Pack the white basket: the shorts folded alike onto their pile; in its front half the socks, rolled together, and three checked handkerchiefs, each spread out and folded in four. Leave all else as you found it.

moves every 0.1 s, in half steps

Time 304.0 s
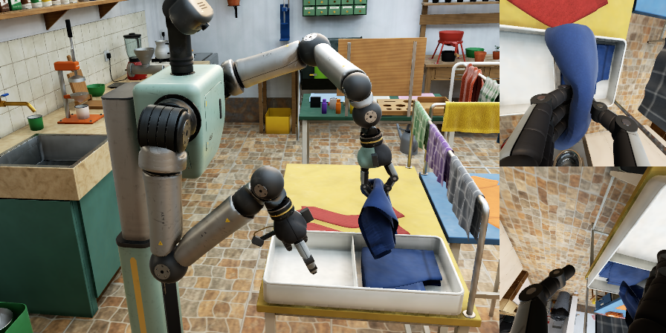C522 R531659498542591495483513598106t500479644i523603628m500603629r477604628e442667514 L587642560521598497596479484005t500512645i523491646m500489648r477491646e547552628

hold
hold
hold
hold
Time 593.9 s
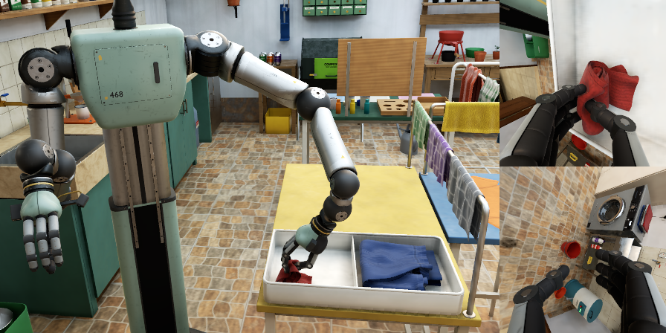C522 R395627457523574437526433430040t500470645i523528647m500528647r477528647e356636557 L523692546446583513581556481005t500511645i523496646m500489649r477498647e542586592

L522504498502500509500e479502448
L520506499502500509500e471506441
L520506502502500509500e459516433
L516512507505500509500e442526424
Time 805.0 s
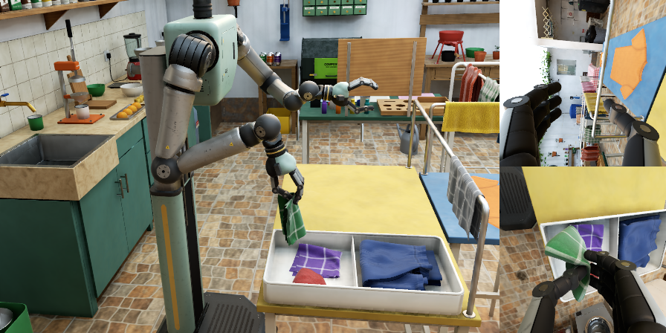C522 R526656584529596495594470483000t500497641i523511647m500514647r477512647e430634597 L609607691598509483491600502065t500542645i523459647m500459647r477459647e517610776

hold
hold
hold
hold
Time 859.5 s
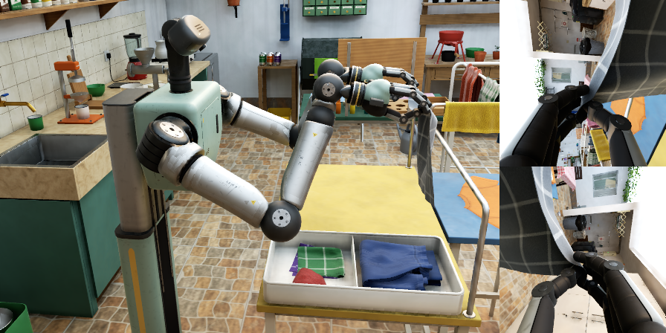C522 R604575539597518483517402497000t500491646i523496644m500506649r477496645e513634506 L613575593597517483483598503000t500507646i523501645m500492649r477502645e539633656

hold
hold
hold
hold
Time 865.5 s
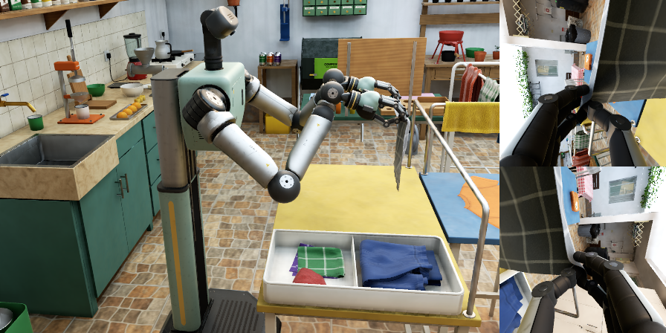C522 R617606622594530484530405495000t500491646i523496644m500506649r477496645e520646581 L627606679594530483471595505000t500506646i523501645m500492649r477502645e548647749

R497542503501502504500 L496544501501500507500
R497542500502502506500 L497542500501500504500
R497542500501500507500 L497542500501500504500
R497544503499498506500 L497544500502500506500
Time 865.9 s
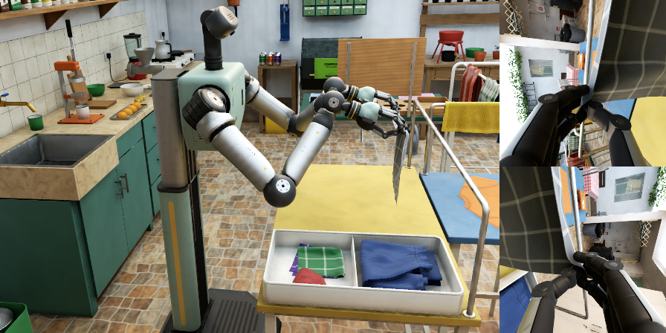C522 R617616622592535484534406494000t500491646i523496644m500506649r477496645e516649581 L627616679593534484466594506000t500506646i523501645m500492649r477502645e544651749

R498540501501500504500 L497542500502500506500
R497542500502500506500 L497542500501500504500
R497542500502500506500 L497540500499500506500
R497540503501500504500 L496540501501500507500
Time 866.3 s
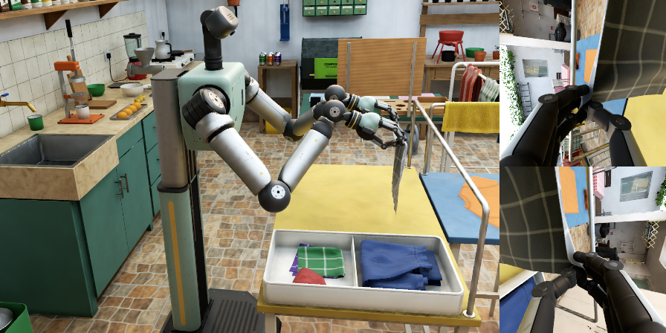C522 R617626622591539484538408493000t500491646i523496644m500506649r477496645e512654582 L627627679591539484462592506000t500506646i523501645m500492649r477502645e540656749

R496540501499500506500 L494540499
R494538499499500506500 L494538502501500504500
R490538503501500504500 L488538502501500504500
R481536505501500504500 L481536502501500504500
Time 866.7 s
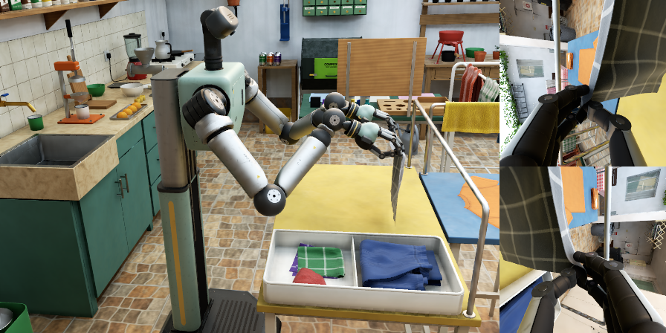C522 R616636623589543485542409493000t500491645i523496644m500506649r477496645e509657582 L626636679589542484458591507000t500506646i523501645m500492649r477502645e536659750

R474536506501500504500 L475536504501500504500
R471534505501500504500 L471534505501500504500
R468534505501500504500 L469534507501498504500
R468534505501500504500 L468534505501500504500
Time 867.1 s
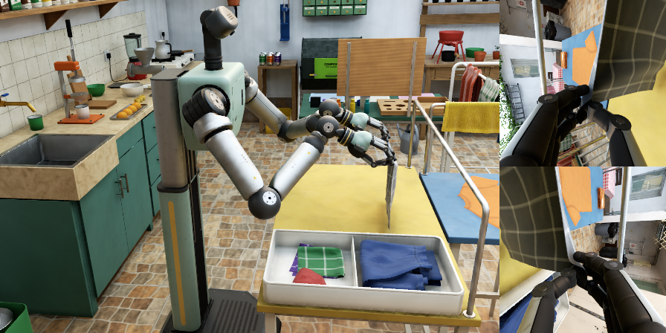C522 R611643623588545485544411492000t500491645i523496644m500506649r477496645e505657578 L621643680588545485456589508000t500506646i523501645m500492649r477502645e534659756

R469534507501500504500 L468532505501500504500
R472530507501500504500 L471530505499500506500
R483518504 L483516504
L492506499501500502500
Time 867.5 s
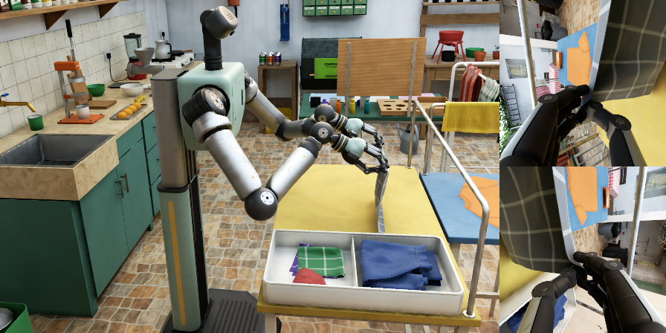C522 R605649624587548485547412492000t500491645i523496644m500506649r477496645e502656573 L615649681586548484453588508000t500506646i523501645m500492649r477502645e532659761

hold
hold
hold
hold
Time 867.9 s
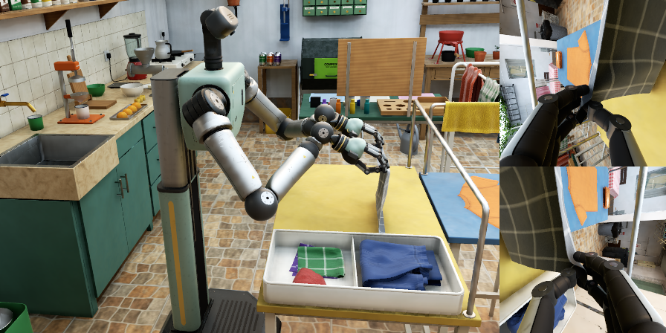C522 R606649624587548485547412492000t500491645i523496644m500506649r477496645e502656573 L616649681586548485453588508000t500506646i523501645m500492649r477502645e533658761

hold
L496498498
hold
hold
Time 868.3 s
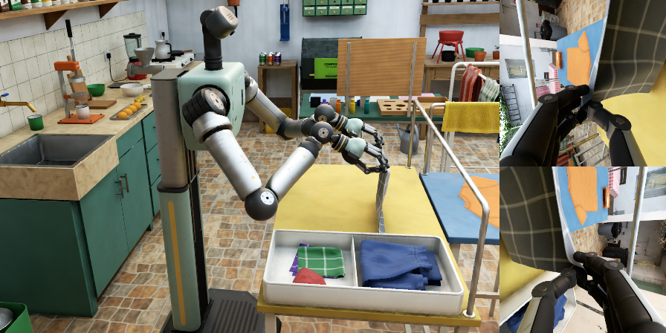C522 R606649624587548485547412492000t500491645i523496644m500506649r477496645e502656573 L615649681586548485453588508000t500506646i523501645m500492649r477502645e533658761

hold
R485512504500500503500 L484512503500500503500
R474526506501500504500 L473526504
R468530505501500504500 L468530505500500503500
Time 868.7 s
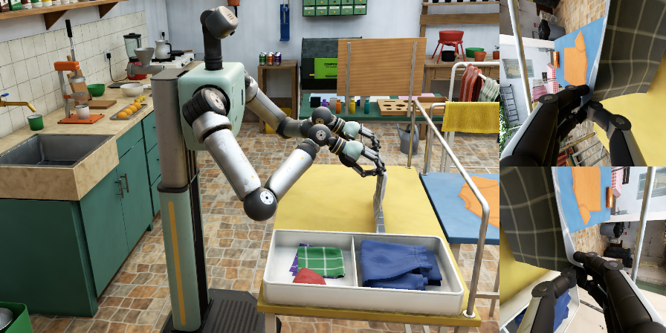C522 R602653625586550485549413491000t500491645i523496644m500506649r477496645e501655571 L612653681586549485451587508000t500506646i523501645m500492649r477502645e533657764

R467530506501500504500 L468528505501500504500
R468528508501500504500 L467530503501500504500
R469528507501500504500 L468528505501500504500
R467530506501502504500 L465528505501500504500
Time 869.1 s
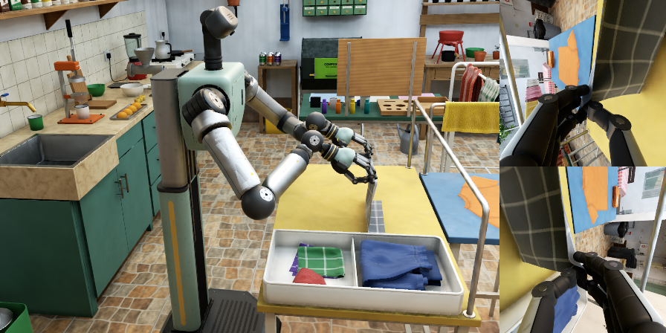C522 R596660626584553486552415491000t500491645i523496644m500506649r477496645e500651566 L605660682584552485448585509000t500506646i523501645m500492649r477502645e534653770

R465526508501500504500 L465526505501500504500
R465528508499500506500 L464528506502500506500
R463530509501500504500 L463528504
R465526508501500504500 L465528505501500504500
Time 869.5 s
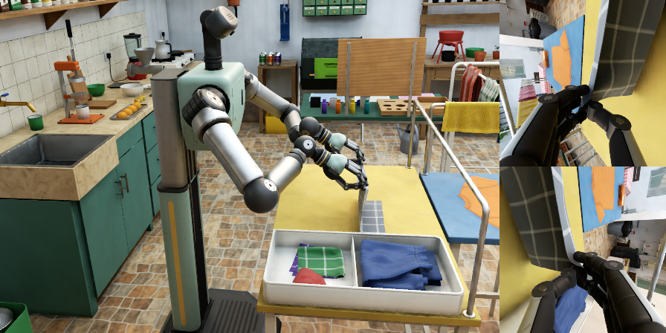C522 R589667627582555486554417490000t500491645i523496644m500506649r477496645e502643560 L599667684582555486446584510000t500506646i523501645m500492649r477502645e538645775

R463528509501500504500 L465528505499500506500
R466528509501500504500 L463528504499500506500
R465528508501500504500 L464528506501500504500
R463530509502500506500 L465528505501500504500
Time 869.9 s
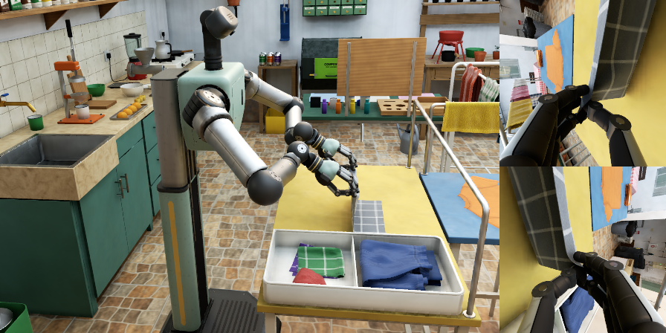C522 R583673628581558486557418490000t500492645i523496644m500506649r477496645e505635556 L592673685580558485443582510000t500506646i523500645m500492649r477502645e542638777

R465528508501500504500e520474499 L463530504501500504500
R465530508501500504500e527468502 L463530504501500504500
R468528508501500504500e521476504 L465528505501500504500
R465530510499500506500e519480505 L464530506502500506500
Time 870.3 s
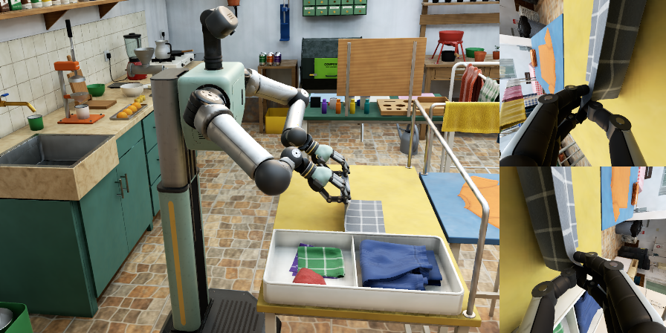C522 R575680630578561486560421489000t500492645i523496644m500506649r477496645e511627556 L585681686578560486440580511000t500506646i523500645m500492649r477502645e547629776

R465530508501500504500 L463530504
R465530508501500504500 L463530504501500504500
R465530508501500504500 L465526505501500504500
R465530508501500504500 L464530506499500506500
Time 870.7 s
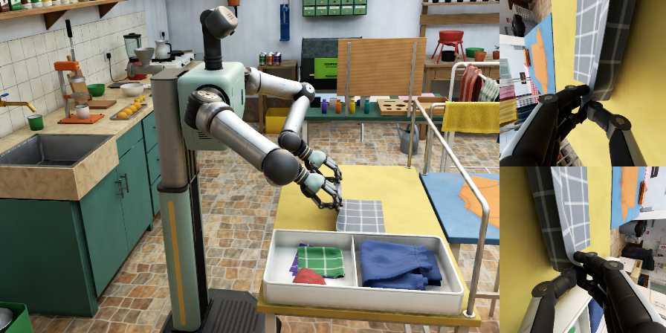C522 R568687631576563487562422489000t500492645i523496644m500506649r477496645e516621558 L578687687576563486438578511000t500506646i523500645m500492649r477502645e553621772

R465528508501500504500 L465528505501500504500
R464528506501500504500 L464530506501498504500
R465528508501500504500e514498514 L464528506501500504500
R464530506501500504500e508502509 L463528504501500504500e507498484
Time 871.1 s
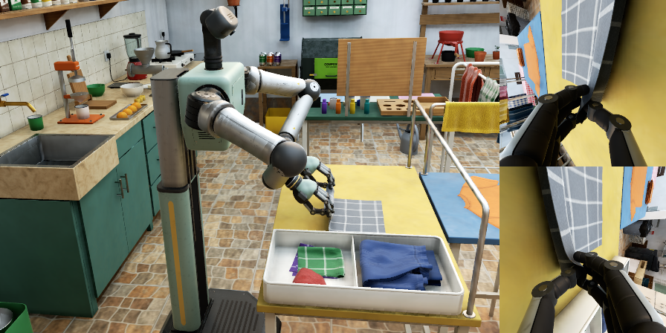C522 R561694632574566487565424489000t500492645i523496644m500506649r477496645e522616562 L571694688574565487436576511000t500506646i523501645m500492650r477502645e558616765

R464528506501500504500e505504506 L464526506501500504500e504502489
R462526507501500504500e505506509 L462526507501500504500e504502489
R462526507499500506500e505510509 L461528508501500504500e501506489
R464526506499500506500e501512507 L462526507501500504500e499510493
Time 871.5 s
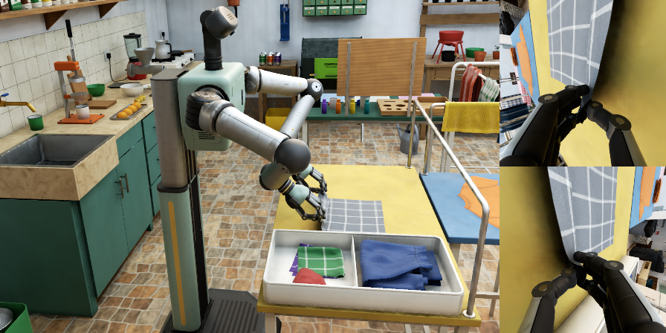C522 R555700633573568487567426489000t500492645i523496644m500506649r477496645e525616566 L564700689573567487434574512000t500506646i523501645m500492650r477502645e560615760

R462526507501500504500e498516504 L462524507501500507500e498514494
R462524507501500504500e497518503 L462524507e495516497
R464520506502500506500e494520502 L464522506501500504500e496516501
R477512503e491514495 L475512504501500504500
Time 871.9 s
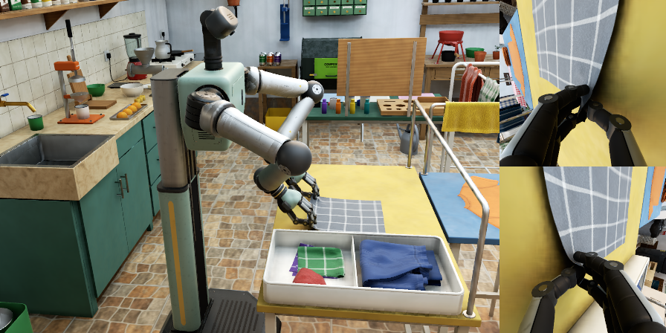C522 R547705635570570488569429488000t500492645i523496644m500506649r477496645e526618568 L557705691570570487431571512000t500506646i523501645m500492650r477502645e560616756

R490504500
hold
hold
hold
hold
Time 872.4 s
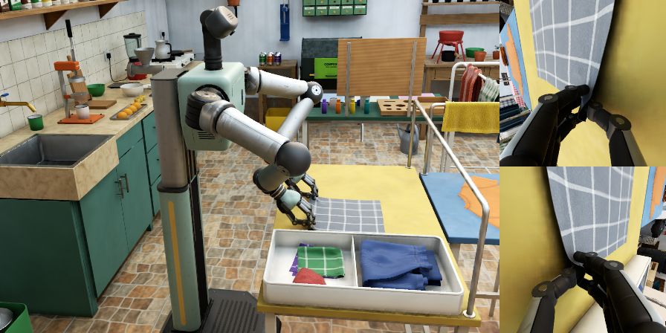C522 R546706635570571488570429488000t500492645i523496644m500506649r477496645e526619568 L556706691569571488430570512000t500506646i523500645m500492650r477502645e560617758

hold
L498500501
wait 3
R507490499500500503500e462526466 L507490497501500502500e479522547
R517482499499500506500e427548441 L516480495501500504500e453546589
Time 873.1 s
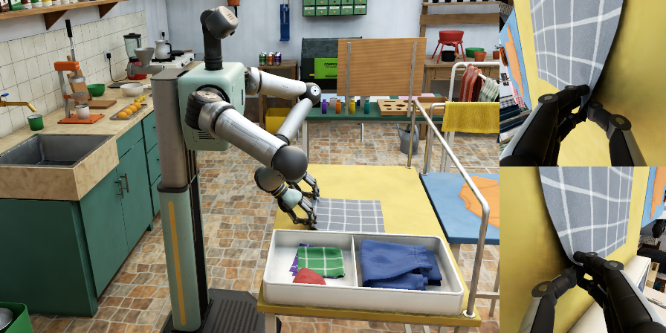C522 R547705635569571488570430488000t500492645i523496644m500506649r477496645e523621565 L557705690569571488430570513000t500506646i523501645m500492650r477502645e558619761

R521480494501502504500e413558439 L520478497499500506500e435558598
R522478495501500504500e418558458 L522478495499500506500e432566578
R525478496502500506500 L525478496501500504500e423576564
R523480494502500506500 L525480496501502504500e421578545
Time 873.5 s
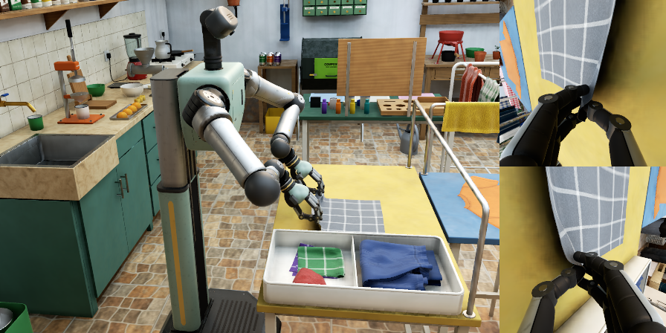C522 R552701634565575488574434487000t500492645i523496644m500507649r477496645e503635555 L562701689565575489426566513000t500506646i523501645m500492650r477502645e543634779

R525480493501498504500 L527478496501502504500e422578527
R527480496500498503500 L527478496501500504500e428574509
R527480496500500503500 L528480493500500503500e435570493
R526480497501500504500 L528480493501500504500
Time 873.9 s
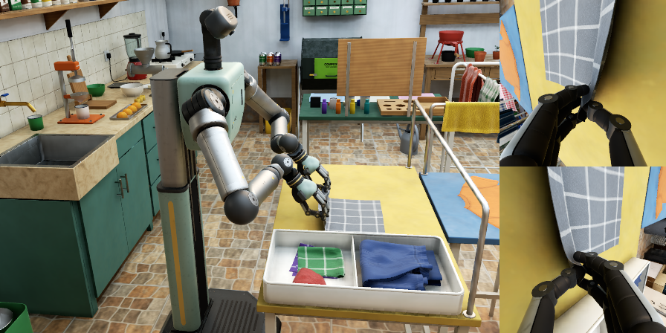C522 R559696632561578489577438486000t500492645i523496644m500507649r477496645e488650558 L569696688561578489423562513000t500506646i523501645m500492650r477502645e526652782

R525480496501500507500 L529480495502500506500
R526480494501500507500 L527480496502500506500
R526478494501500507500 L526478494501500507500
R529476495502500509500 L529476495502500509500
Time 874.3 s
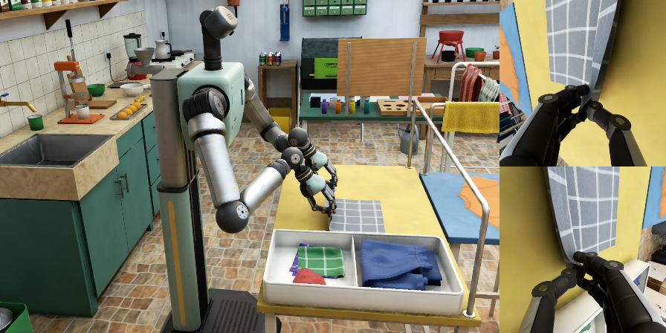C522 R565692631556582490581443486000t500492645i523496644m500507650r477496645e481663569 L575692687556582490419557514000t500506646i523501645m500492650r477502645e516664774

R529478495502500509500 L529478495502500509500
R526480494499500508500 L528480493502500509500
R525480496500500510500 L526482494502500509500
R526482494502500509500 L526482494502500509500
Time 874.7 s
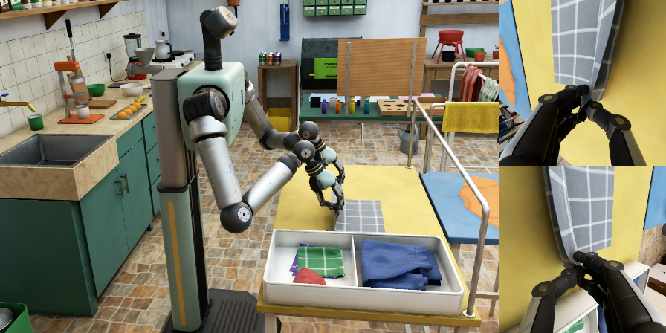C522 R571688630550586491585450485000t500492645i523496644m500507650r477496645e483669579 L581688686550586491415551515000t500506646i523501645m500492650r477502645e514670763

R526486497502500509500 L526486494502500509500
R527490496502500509500 L526488494503500507500
R527496496500500510500 L529494495502500509500
R526500494502500512500 L529500495502500512500
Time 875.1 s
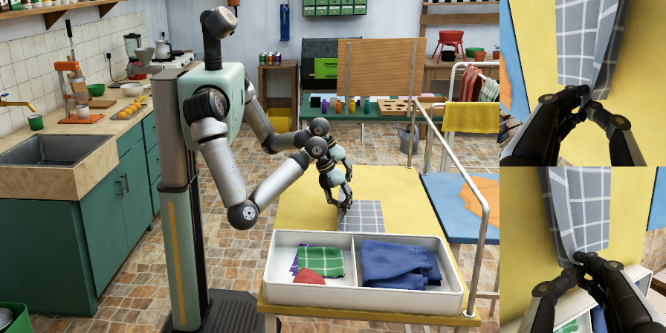C522 R577687629543590492589457485000t500492645i523496644m500507650r477496645e488672588 L588687685543590492412544516000t500506646i523501645m500492650r477502645e517672754

R526504494502500512500 L526504494503500513500
R526508494503502513500 L528506493503500513500
R527510496503502513500 L529512495503500513500
R527512496502500512500 L527514496503500513500
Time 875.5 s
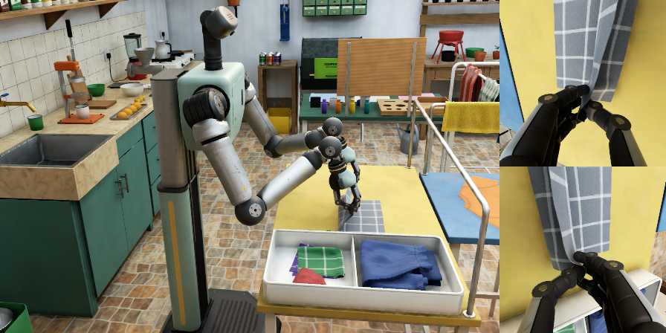C522 R583689628533594494593466483000t500492645i523496644m500507650r477496645e493672596 L594689684533594494407534517000t500506646i523501645m500492650r477502645e519672744

R526516494502500512500 L527514496502500512500
R526516494503500513500 L527516496502500512500
R526516494503500513500 L526518494504500512500
R526516494503500513500 L528516493504500512500
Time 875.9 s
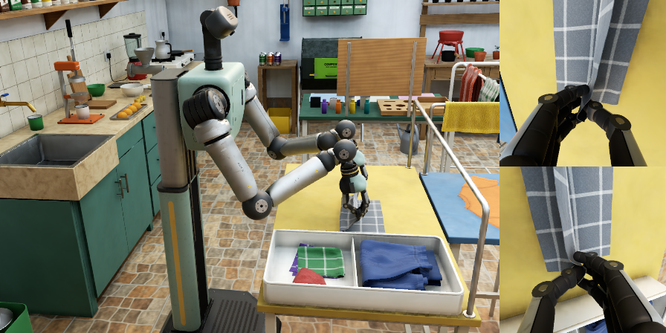C522 R589693626525597495595475483000t500492645i523496644m500507650r477496645e499671603 L600693683525597496405526517000t500506646i523501645m500492650r477502645e522671735

R526516494502500512500 L527514496502498512500
R526514494502500512500 L526514497502498512500
R526514494502500512500 L525516496502500512500
R525516496502500509500 L526516494502500509500
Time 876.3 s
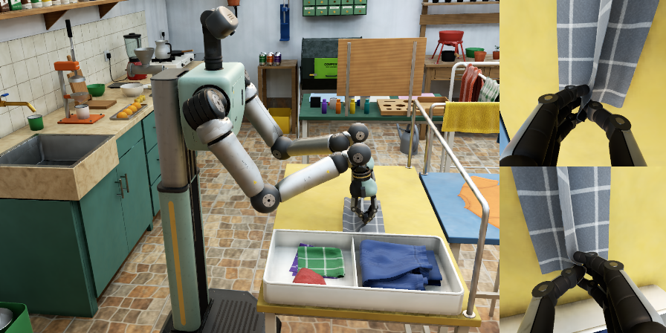C522 R596697625514599497597486482000t500492645i523496644m500507650r477496645e506669609 L607697682515599497403515517000t500506646i523501645m500492650r477502645e527668727

R525518496502500509500 L525516496503500510500
R523518494502500512500 L526516497502500512500
R522518495502500512500 L523518497500500510500
R520520497500500510500 L520520497502500509500
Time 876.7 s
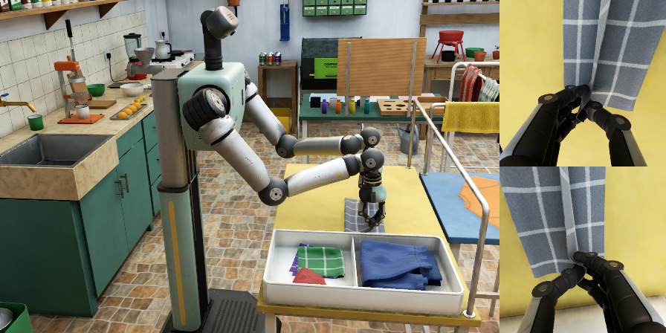C522 R601702624505600499598495482000t500492645i523496644m500507650r477496645e512665614 L612702681506600499402506517000t500506646i523500645m500492650r477502645e531663719

R516522497502500509500 L516522497503500510500
R513522497502500509500 L514522499502500509500
L507514499501500504500
R500502500 L500504500
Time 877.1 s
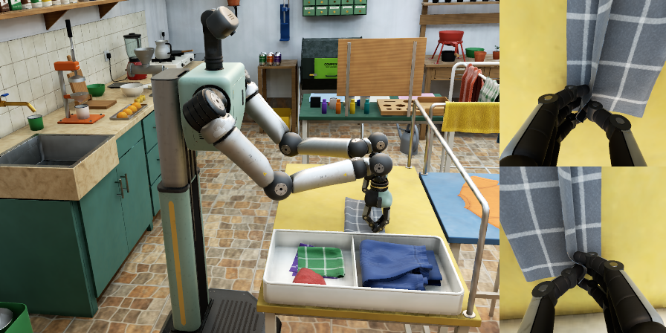C522 R604706624500600499598500482000t500492645i523496644m500507650r477496645e516661618 L615706680500600500401500517000t500506646i523500645m500492650r477502645e534660715

hold
hold
hold
hold
R500498500
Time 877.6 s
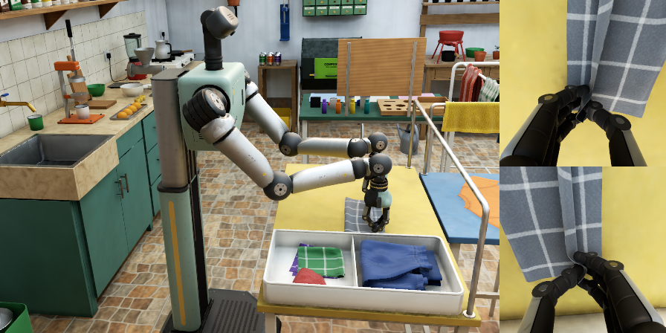C522 R603706624500600499598499482000t500492645i523496644m500507650r477496645e516661618 L615706680501600500401501517000t500506646i523500645m500492650r477502645e534660715

R500498500
hold
hold
R500496500501500494500t500505497i500503501m500492496r500503501 L498496501498500494500t500493496i500497501m500510496r500497501
R500496500500500490500t500493499i500516502m500505497r500516502 L500496500497500490500t500507499i500486503m500497498r500485503
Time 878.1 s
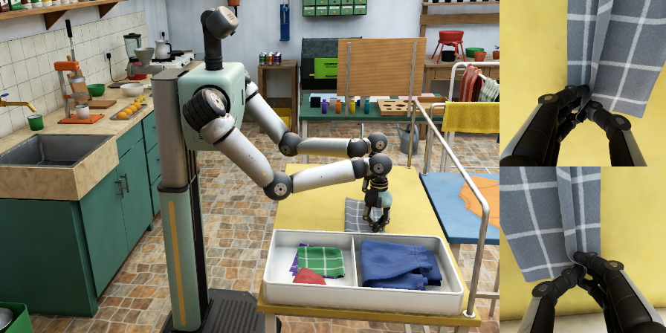C522 R604706624502600500598498483000t500492645i523496645m500507650r477496645e516662618 L615706680503600500402503517000t500506646i523500645m500491650r477502645e533660715

R500496500497500487500t500480500i500529503m500515498r500527502 L500496500497500487500t500522500i500478502m500482498r500475502
R500494500497500487500t500476500i500531501m500519498r500530501 L500496500497500487500t500526500i500476501m500483498r500471501
R500494500499500486500t500480500m500519499r500522500 L501494502497500487500t500522500i500480500m500482499r500478500
R502496499499500486500t500488500m500514499r500514500 L501494502498500488500i500486500m500488499
